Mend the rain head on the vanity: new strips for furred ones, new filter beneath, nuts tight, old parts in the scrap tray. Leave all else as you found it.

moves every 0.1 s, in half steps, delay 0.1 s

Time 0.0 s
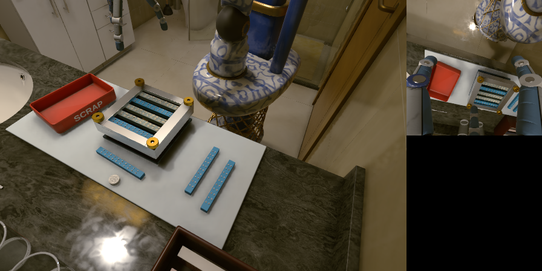C549 R455570403501600500576500435142t500418647i571541647m429541647e522500448

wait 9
R500498500500506500500
R501496496500542500500t500506500i495497500m505497500
R502494494500578500500t500512500i490494500m510494500
R501502490500596500500t500511500i490494500m510494500
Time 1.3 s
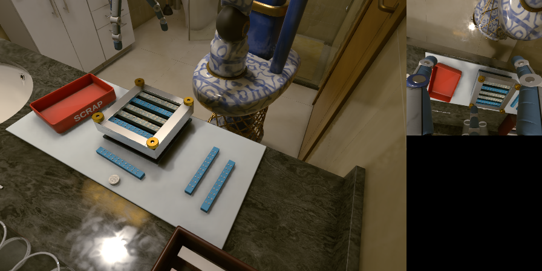C549 R455570403501600500568500426142t500420647i569540647m431540647e522500448

R502512488498600499500t500509499i491495499m509495499
R502518486498602499500t500506500i491495500m509495500
R502518486500602500500t500505500i490495500m510495500
R503518484500602500500t500506500i490494500m510494500
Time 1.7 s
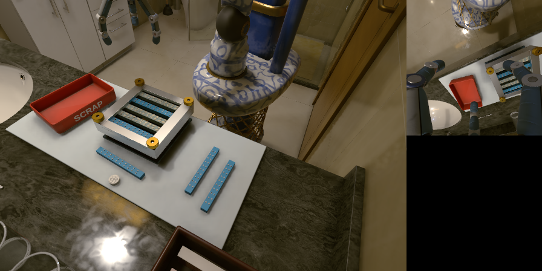C549 R456572400501600500502500400115t500434647i556532647m444532647e521500447

R503518484498600499500t500507500i490494500m510494500
R502518486498600499500t500508500i490494500m510494500
R502518486500602500500t500508500i490494498m510494498
R503516484500602500500t500508500i490494494m510494494
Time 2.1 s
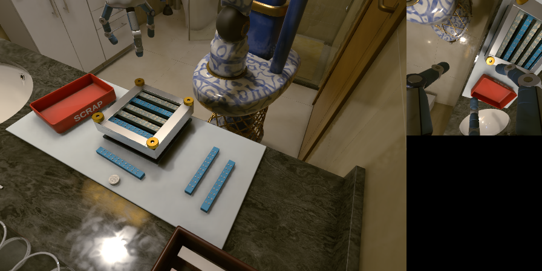C549 R456576397500600500434500425091t500442647i544525647m456525647e520500446

R502516486498600499500t500508500i490494490m510494490
R502518486498600499500t500508500i489494488m511494488
R502518486500600500500t500511495i490494492m510494492
R503518484500600500500t500512491i497498496m503498496
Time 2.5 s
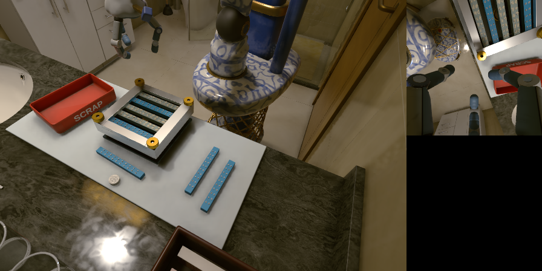C549 R457580394500600500400500499059t500454647i528516635m472516635e518500443

R503516484498602501500t500511488i498499499m502499499
R502516486498602501500t500512490i498499499m502499499
R502518486500602500500t500507498m503499499
R502518486500600500500t500499504i494497498m506497498
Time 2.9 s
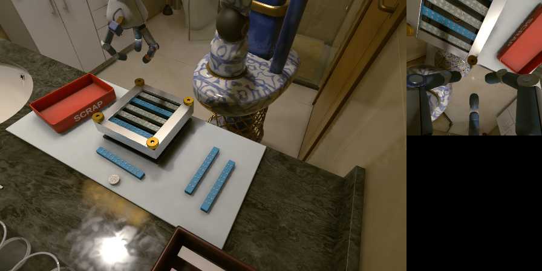C549 R457583391500600500420500560044t500468634i525514633m475514633e518500442

R502518486498600499500t500496502i499499500m501500500
R502516486498602499500t500501497
R502518486498602499500t500504496i502501501m498501501
R503518484500600500500t500504497
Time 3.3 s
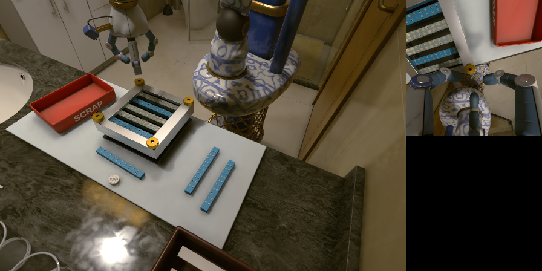C549 R457588387500600500491500600040t500469634i523513632m477513632e515501439

R502516486500594500500t500503499i499500500m500499500
R500510492500560500500i500501500m499500500
hold
Ri501500500
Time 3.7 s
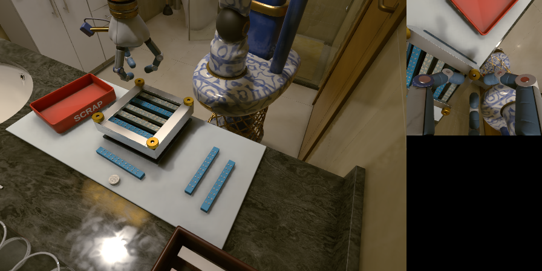C549 R458590385500600500543499590038t500473633i523513633m477513633e514501437

hold
R500502500t500503500i498498500m503499500
R501516498498500501500t500502499i497498499m503499499
R499534498t500502500i498499500m502499500
R499542498t500501499i498499499m502499499
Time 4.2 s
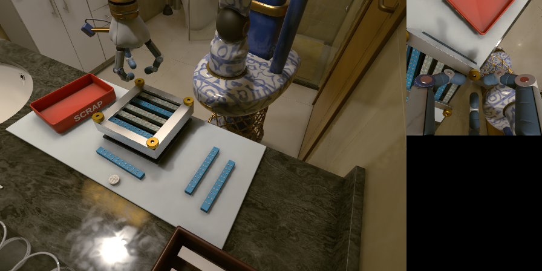C549 R458593385500600499544501590034t500475632i521512632m478513632e514501436

R498540499t500503499i496498498m504497498
R500524500t500500499i499499500m501499500
Rt500499501i501501501m499500501
R500500500
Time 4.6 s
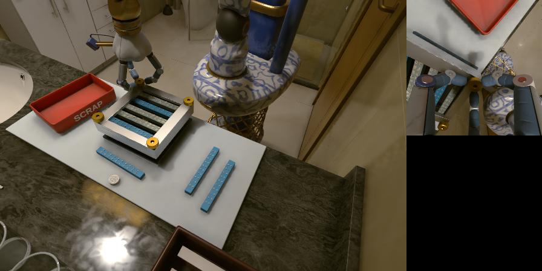C549 R458600385500600500544501590030t500476632i519511631m481511631e513502434

hold
R500500500t500503500i498499500m502499500
Rt500506500i496498500m504498500
hold
Rt500504500i496498500m504498500
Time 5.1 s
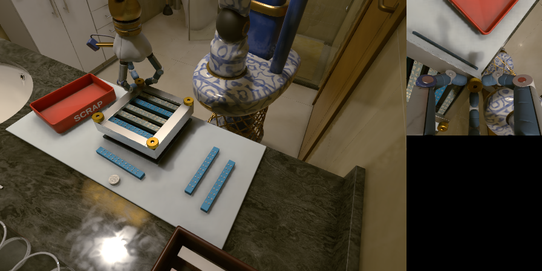C549 R458600385500600499544501590026t500480633i518511632m482510632e513502434

Rt500503500i501500500m500500501
Rt500499499i499499499m501500499
Rt500502497i494496496m506497496
Rt500506495i488493492m512493492
R500500500500492500500t500509494i486492490m514492490
R500498500500452500500t500508495i486493491m513493491
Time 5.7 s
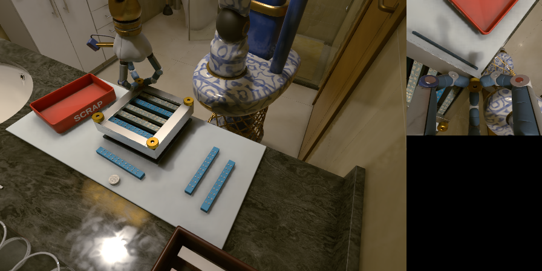C549 R458600385500600499544501590021t500482631i517509632m484509632e513502434

R498498499502406501500t500508496
R498498499502384501500
R500498500500380500500i488492491m515495491
R500498500500380500500i488491491
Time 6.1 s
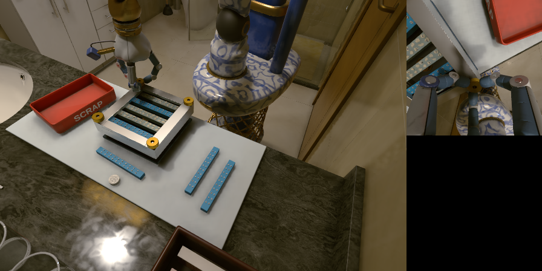C549 R458600385500600500489500599021t500483631i515510632m483508632e512502434

R498498499502380501500
R498498499502380501500
R498498499500380500500
R498500499500380500500
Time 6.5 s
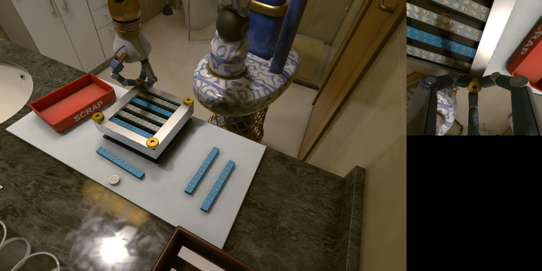C549 R458600385500600500416500555020t500483631i515510632m483508632e512502435

R499500498500380500500
R499500498502380501500
R499500498502380501500
R499500498500380500500i490491492m516496491
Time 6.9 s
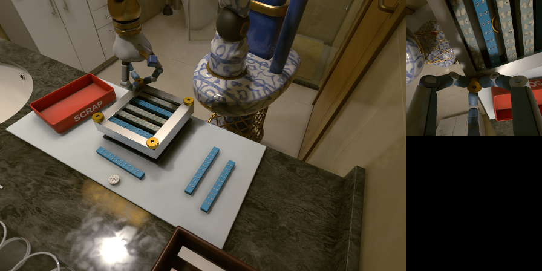C549 R458600385500600501408501460020t500482631i515510631m483508632e511502435

R499500498500382500500
R499500498500380500500
R499500498500380500500
R499500498500380500500
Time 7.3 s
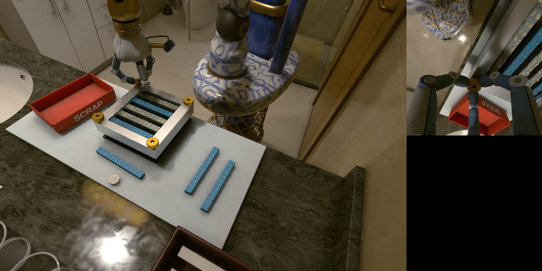C549 R458600385500600500472501404020t500482632i516509632m484508632e511502436

R499500498499380502500
R501500498499380502500
R501500498502380501500
R501500498502380501500
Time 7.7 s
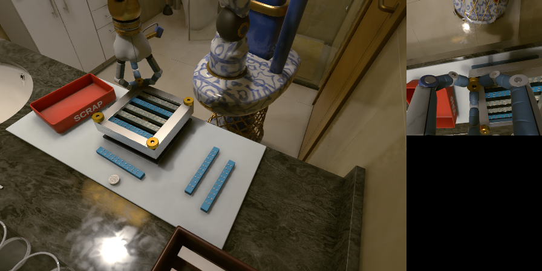C549 R458600385500600500556500417020t500482632i517508632m485509632e510502436

R501500498500380500500
R501500498500380500500
R501500498500380500500t500509495i487493491m513494491
R501500498500380500500
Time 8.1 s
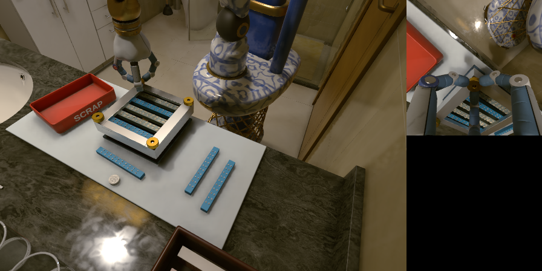C549 R458599385500600500598500480021t500482632i517508632m485509632e510502437

R500500500500388500500
R499500498500428500500
hold
hold
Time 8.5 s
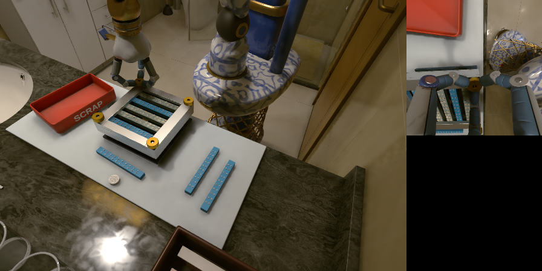C549 R458599385500600500586499552021t500482632i517509632m485509632e509502437

hold
R500500500499506502500t500504498i493496496m507496496
R500500500499516502500t500500499i499500500m501500500
R500500500500554500500t500499500i500501500m499501500
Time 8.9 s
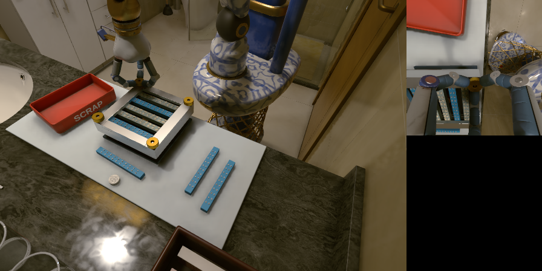C549 R458599385500600500586500551021t500482632i517509632m485509632e510502437

R500500500501594498500t500498500i501501500m499501500
R500502500498612499500t500498500i501501500m498501500
R500500500498616499500t500497500i502501500
R500500500500616500500t500497500i502502500m497501500
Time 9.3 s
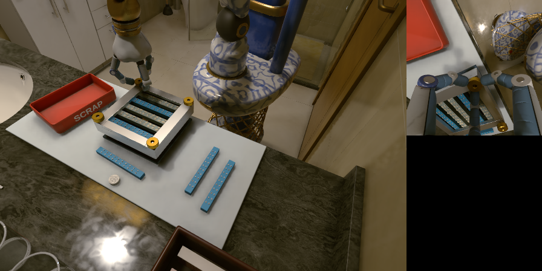C549 R458600385500600500600500497025t500480632i519510633m483510632e510502437

R500500500500616500500
R500500500500616500500m498501500
R500498500500616500500
R500500500498616499500t500499501
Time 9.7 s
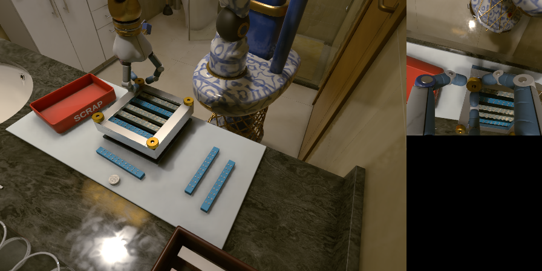C549 R458600385500600500555500417031t500477632i521512633m480512633e510502436

R500500500498616499500m499500500
R500500500500616500500
R498500499500616500500
R500500500498614499500
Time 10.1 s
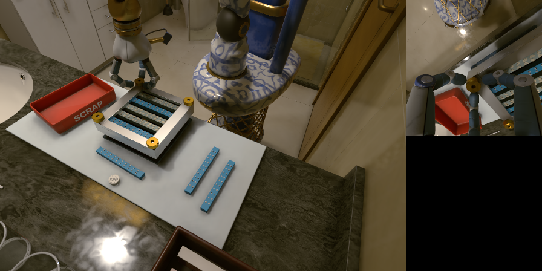C549 R458600385500600501473500404032t500476633i521512633m480512633e511502435

R500498500498614499500
R500498500500616500500
R500500500500616500500
R500500500498616499500
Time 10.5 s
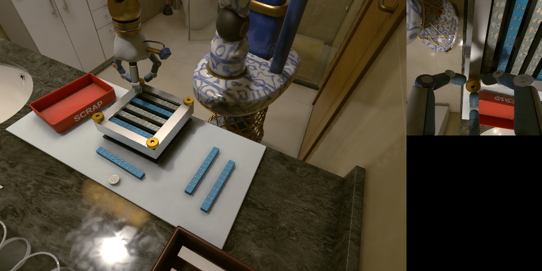C549 R458599385500600501410500456032t500476633i521512633m479512633e511502435

R500500500498616499500
R500500500500616500500
R500500500500616500500
R500500500498616499500
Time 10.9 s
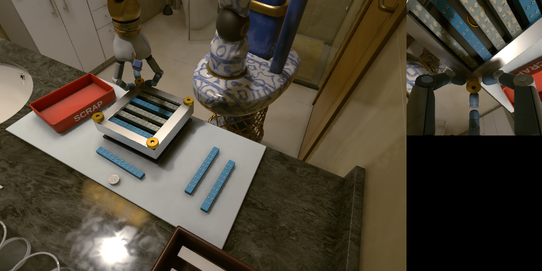C549 R458600385500600500404500529032t500476633i521512633m479512633e511502435

R500500500498616499500
R499500502500616500500
R500500500500616500500
R500500500500616500500
